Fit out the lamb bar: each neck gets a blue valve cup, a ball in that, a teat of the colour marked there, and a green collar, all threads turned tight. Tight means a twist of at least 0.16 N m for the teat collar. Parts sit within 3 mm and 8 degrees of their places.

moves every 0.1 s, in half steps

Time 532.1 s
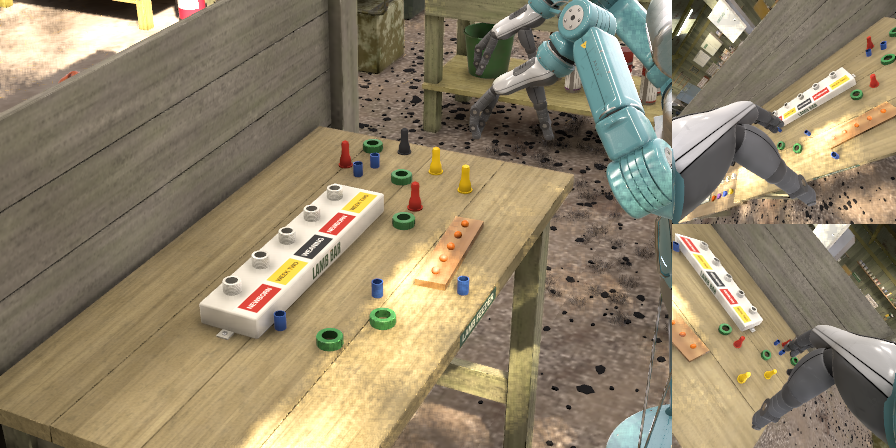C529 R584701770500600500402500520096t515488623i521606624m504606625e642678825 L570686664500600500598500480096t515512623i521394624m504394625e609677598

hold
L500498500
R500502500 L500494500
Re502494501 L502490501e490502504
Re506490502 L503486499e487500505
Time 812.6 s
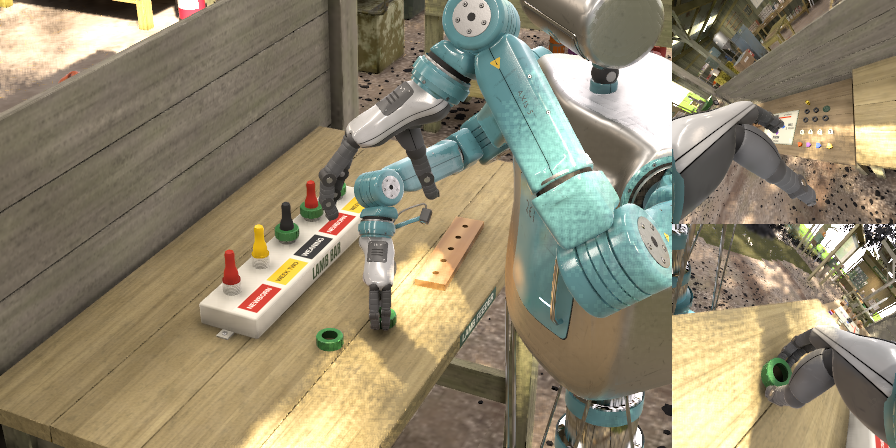C529 R515766649500600500487500401040t515521624i524576625m506575625e569712718 L511639517500600500597500526096t515512623i521394624m504394625e569641483

R477460512e484490506
R457448523
R437446536500502500500
R425446542
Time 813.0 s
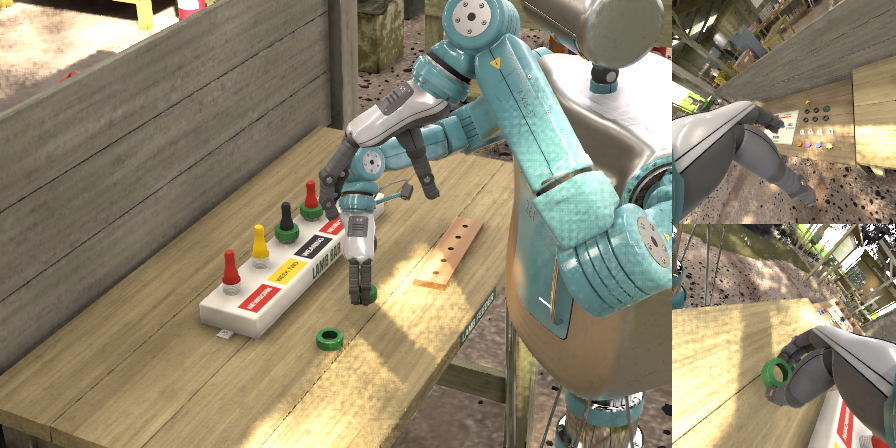C529 R507757653500600500487500401040t515520624i524576625m506575625e563709720 L511639517500600500597500526096t515512623i521394624m504394625e569641483

R422448545500502500500
R421450547
R421452547500502500500
R419452546500504500500
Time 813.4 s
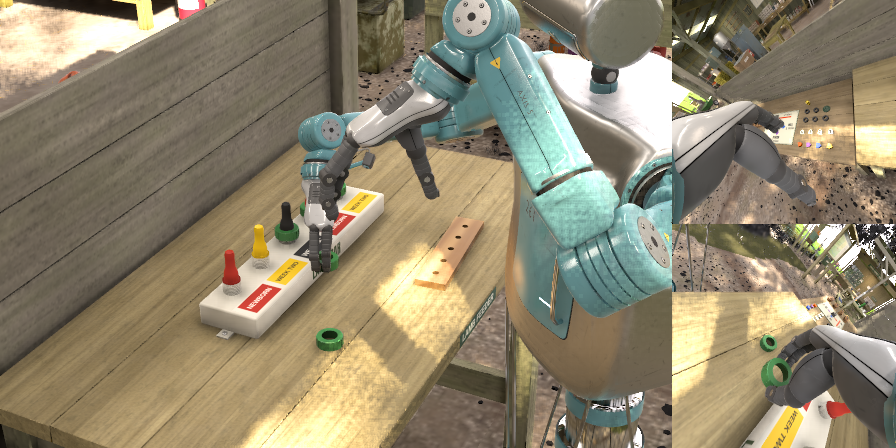C529 R488745665501600500485500401040t515520624i524576625m506575625e552704721 L511639517500600500597500526096t515512623i521394624m504394625e569641483

R419452546
R421450547
R421450547501502503500
R421456547501504503500
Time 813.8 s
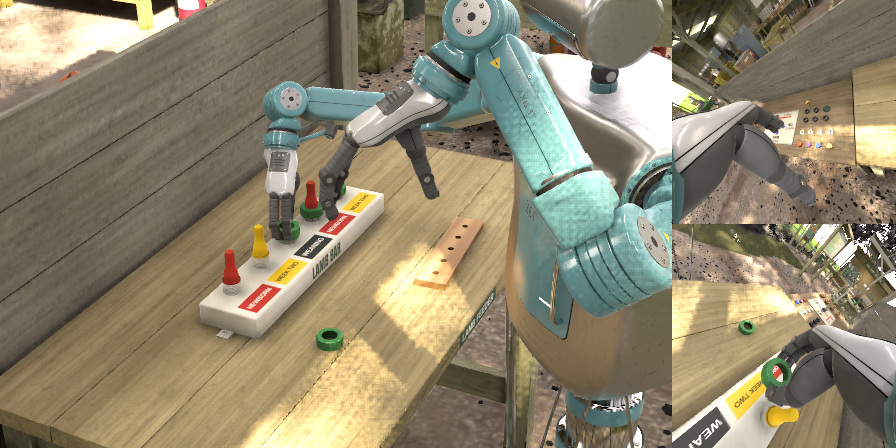C529 R473735674500600500484500401040t515520624i524576625m506575625e540700717 L511639517500600500597500526096t515512623i521394624m504394625e569641483

R425470544
R434484537500502500500
R460504522
R485518509
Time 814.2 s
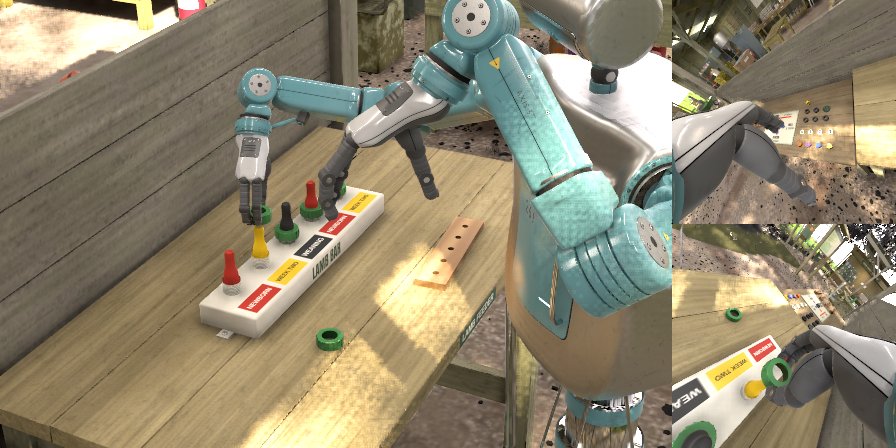C529 R460732681500600499482499402040t515520624i524576625m506575625e529696711 L510639517500600500597500526096t515512623i521394624m504394625e569641483

R499516502
R500506500502500501500
hold
hold
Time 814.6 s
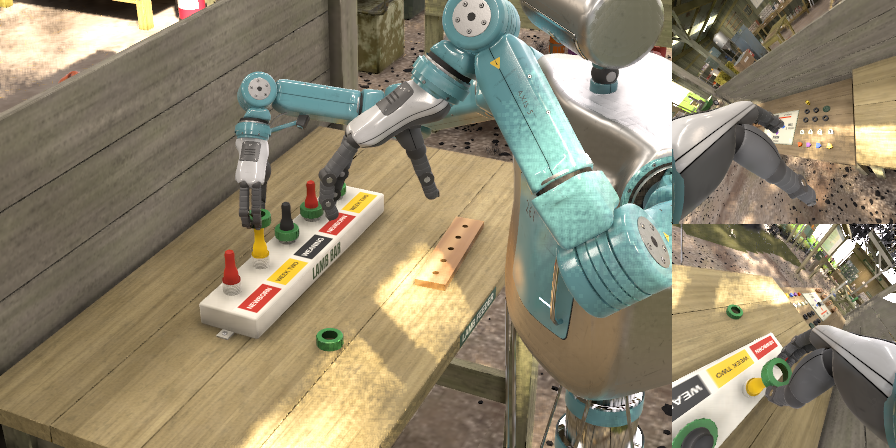C529 R459734682500600500482500402040t515520624i524576625m506575625e529697711 L511639517500600500597500526096t515512623i521394624m504394625e569641483

R500512500
R497526501
R497548501t500511498i500493499
R499562502
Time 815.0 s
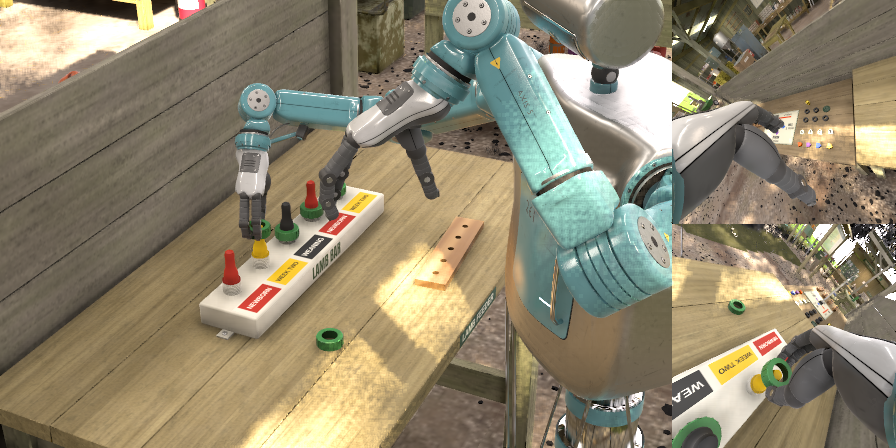C529 R459741682500600500482500402040t515520624i524576625m506575625e529699709 L511639517500600500597500526096t515512623i521394624m504394625e569641483

R500564500
R500554500
R500536500
R500522500
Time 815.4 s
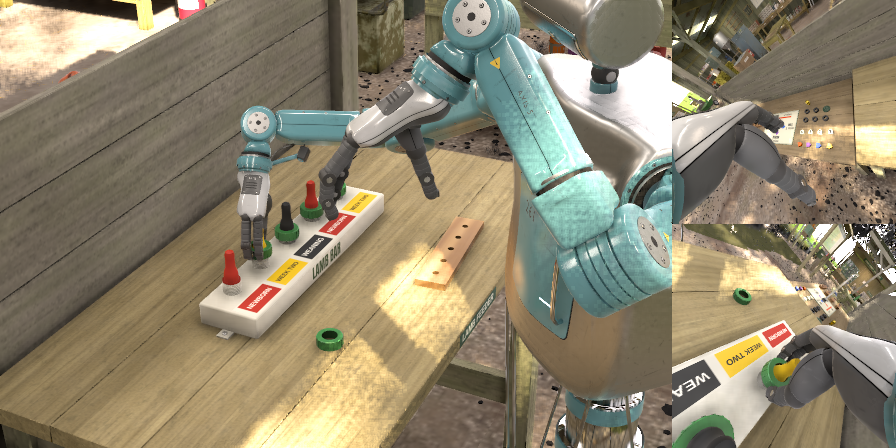C529 R459751682500600500482500402040t514520624i524575625m507575625e530702707 L511639517500600500597500526096t515512623i521394624m504394625e569641483

R500512500
hold
hold
R503502499500504500500
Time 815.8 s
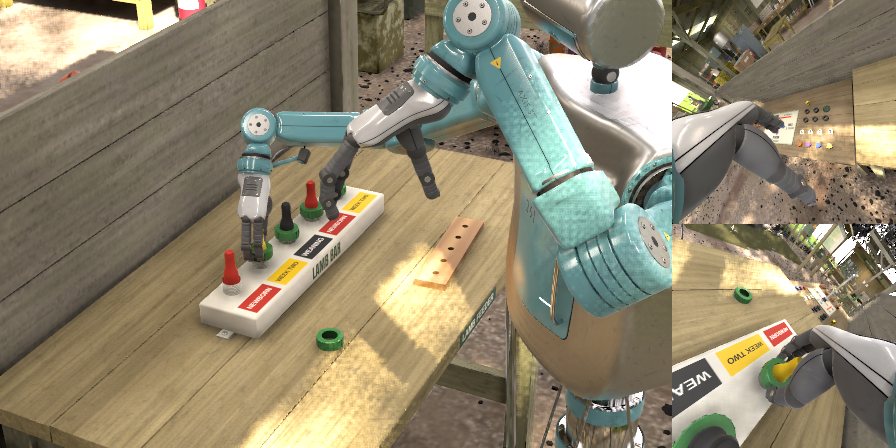C529 R459751682500600500482500402039t514520624i524575625m506574624e530702707 L511639517500600500597500526096t515512623i521394624m504394625e569641483

R503502497500514500500t502513498
R503502499500548500500
R503504499501584498500
R503502499500600500500
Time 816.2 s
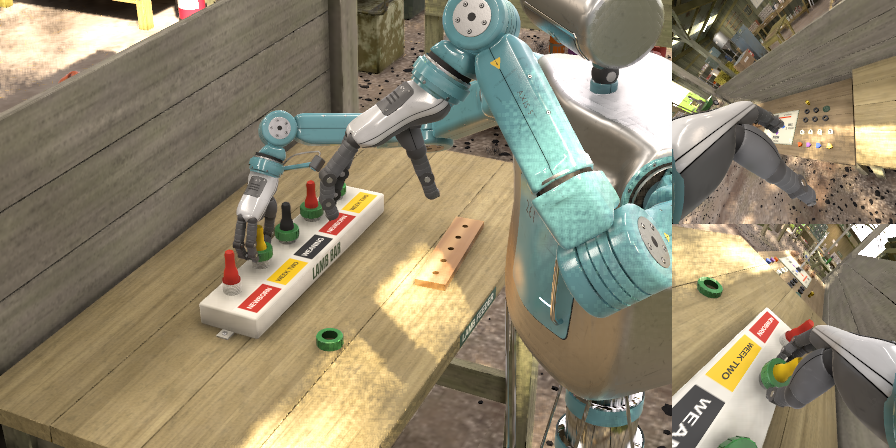C529 R459752682500600501451501413039t513520624i524574625m506574624e538705712 L511639517500600500597500526096t515512623i521394624m504394625e569641483

R502502496500604500500
R502502496497602501500t504513498i499495500e550522510
R502502496497600501500
R502502496499602502500
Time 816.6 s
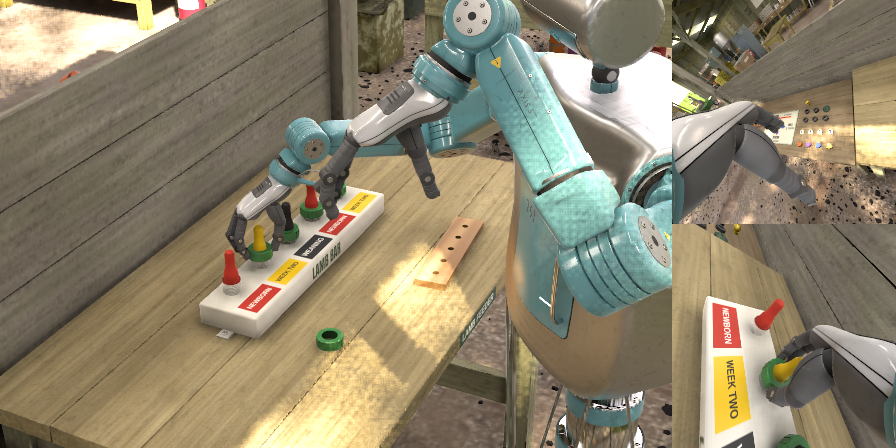C529 R460752682500600500405501469039t513520624i524575625m506574624e549709715 L511639517500600500597500526096t515512623i521394624m504394625e569641483

R500502496500604500500
R499502497500606500500
R499502497500606500500
R497502497499606502500t505513498
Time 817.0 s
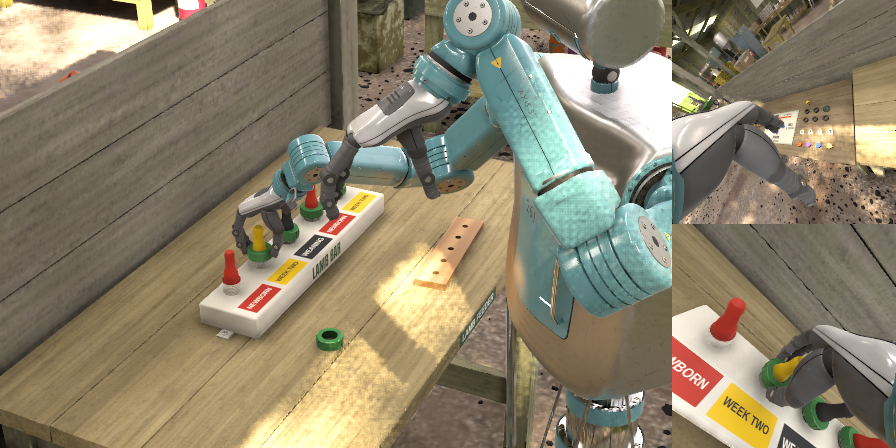C529 R460752682501600500415501552039t513520624i524575625m506574624e546720702 L511639517500600500597500526096t515512623i521394624m504394625e569641483

R497502497501606503500
R497500497502604501500
R496500498500604500500
R496500498500596500500
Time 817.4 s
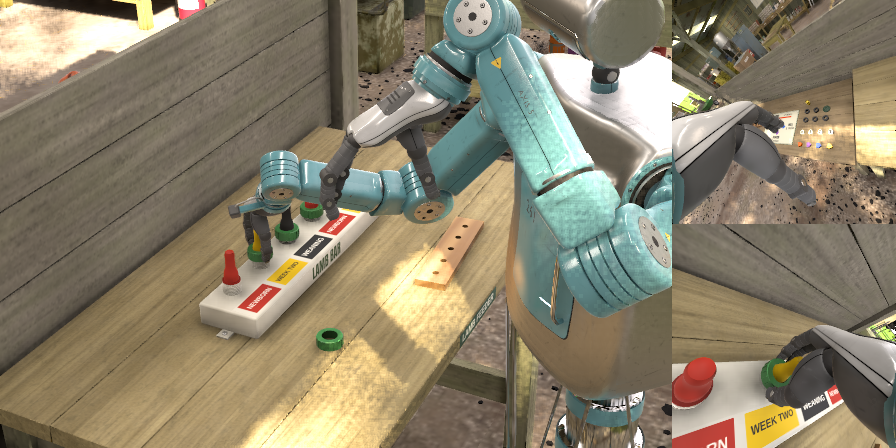C529 R460752682500600499474501597040t514520624i524575625m506574624e535724682 L511639517500600500597500526096t515512623i521394624m504394625e569641483

R496498500502586501500e452492384
R495498502502584501500e452484362
R497500503500592500500e442452371
R497500501502586501500e439432409
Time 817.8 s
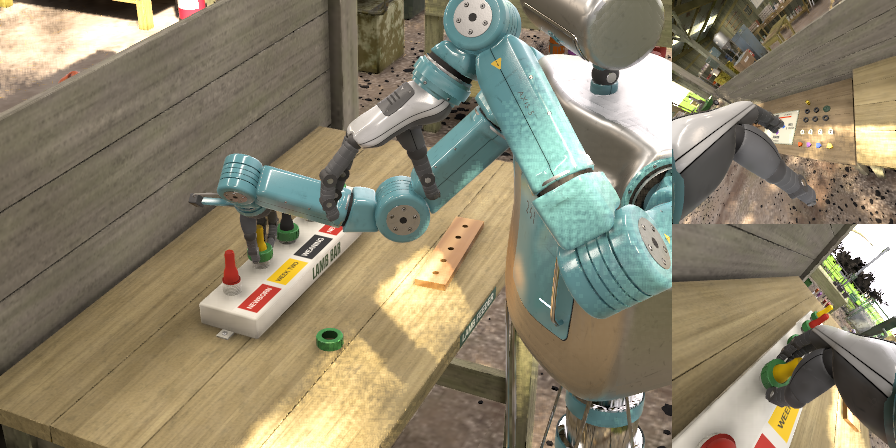C529 R460752682500600499530501596040t513519624i524574625m506573624e524719657 L511639516500600500597500526096t515512623i521394624m504394625e569641483

R498500499502552501500
R498500499502518501500
hold
hold
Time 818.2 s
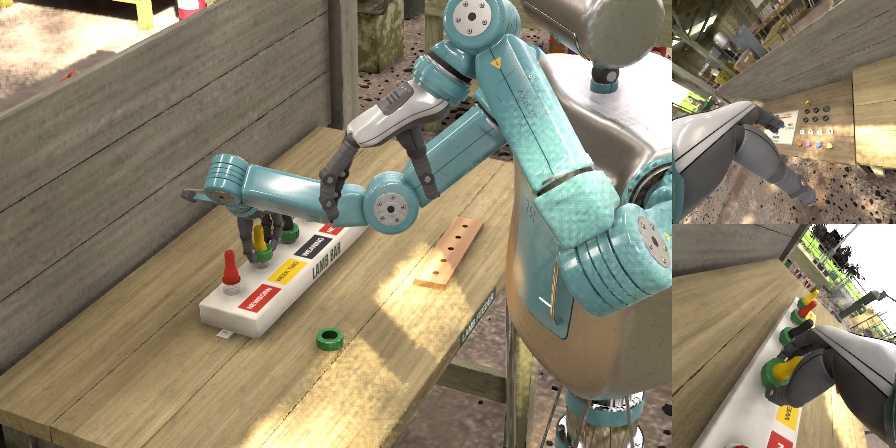C529 R460752681500600500550500587039t515520624i524575625m506574624e519713652 L511639517500600500597500526096t515512623i521394624m504394625e569641483

R497500503500496500500t503508499i499496500m500498500
R497500503500490500500t501502500i500499500m500499500
R498500504502482501500t500499500i500501500m500501500
R498500504499468502500t499498500m500501500
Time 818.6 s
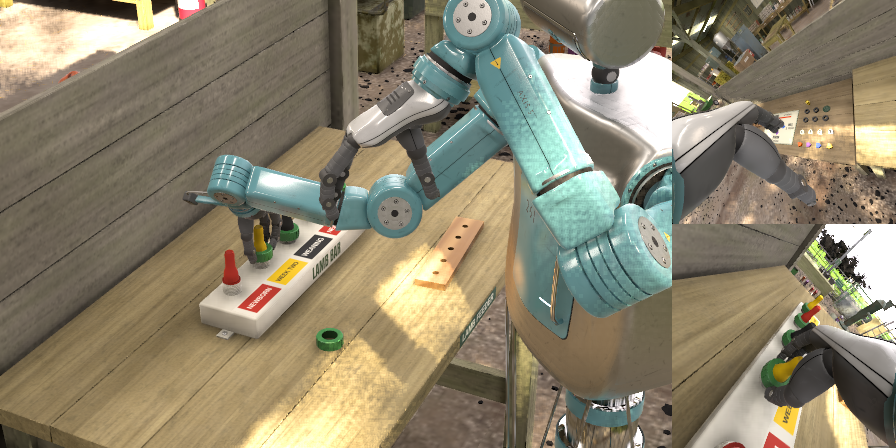C529 R460752682500600500541500591042t515518624i524576626m506575625e520714652 L511639517500600500597500526096t515512623i521394624m504394625e569641483

R499502502499438502500t500498500i500502500m500502500
R499500502500406500500t500498500i500503500m500503500
R500500500500390500500t500495500i500504500m500505500
R500500500500388500500m500503500
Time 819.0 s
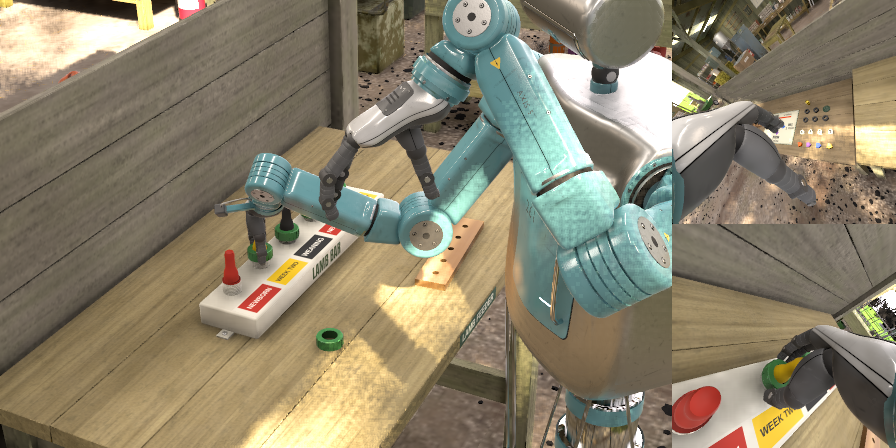C529 R460752682500600500473500596050t515515624i524580626m506579625e533726657 L511639517500600500597500526096t515512623i521394624m504394625e569641483

R500500500500388500500t500497500i500501500e569540588
R499498502500388500500e560524608
R500500500500388500500
R500500500498388499500
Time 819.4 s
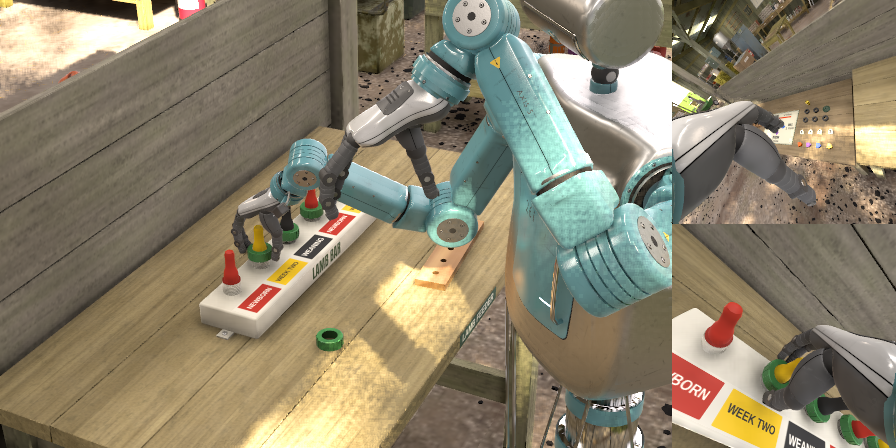C529 R460752681500600501411500545052t515513624i524580626m506580625e547732676 L511639517500600500597500526096t515512623i521394624m504394625e569641483

R499500502498388499500
R498500504498388499500
R498500504498388499500
R498498504498390499500
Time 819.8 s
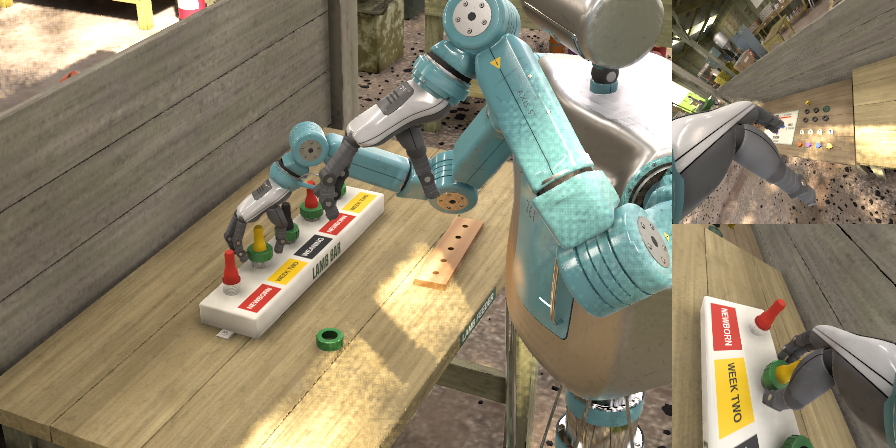C529 R460752681501600502407501463052t515513624i524580626m506580625e549726695 L511639517500600500597500526096t515512623i521394624m504394625e569641483

R498498504496390498500
R498498504496388498500e435446525
R498498504498388499500
R499498502497396501500
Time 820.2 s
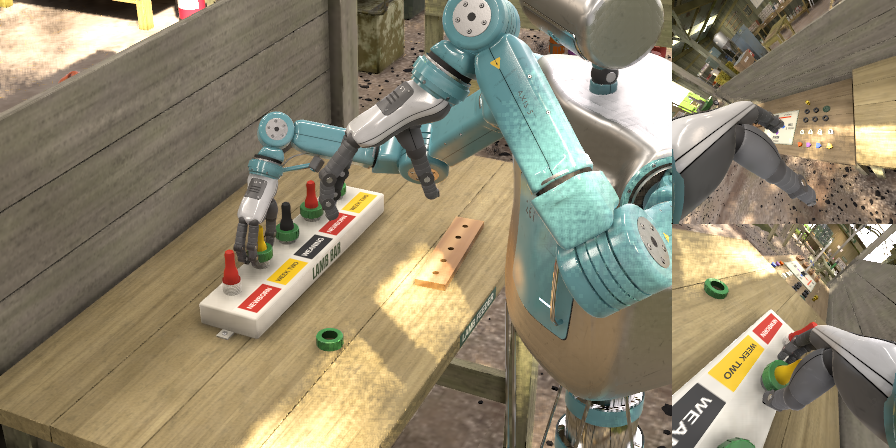C529 R460752682500600501464501407052t515513624i524580626m506580625e537714702 L511639517500600500597500526096t515512623i521394624m504394625e569641483

R498496504497436501500
R499498502500476500500
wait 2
R500500500
hold
